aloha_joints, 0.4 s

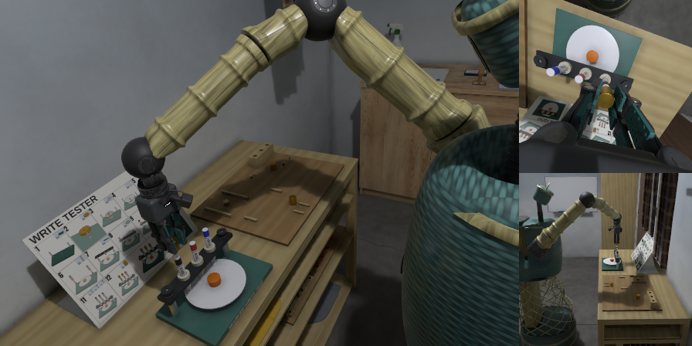R joints 135 -2 49 89 -36 -61 58, 695 192 227, 0 0 -100, -1 100 0, 23. Torso joints 542. Base. Camera 105 595 794, 51 -68 -53, -84 -52 -13
[2.361, -0.042, 0.854, 1.560, -0.620, -1.069, 1.016, 0.20, 0.542, 0.000, 0.000, 0.000]

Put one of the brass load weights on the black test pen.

[2.356, -0.046, 0.850, 1.559, -0.622, -1.063, 1.016, 0.00, 0.542, 0.000, 0.000, 0.000]
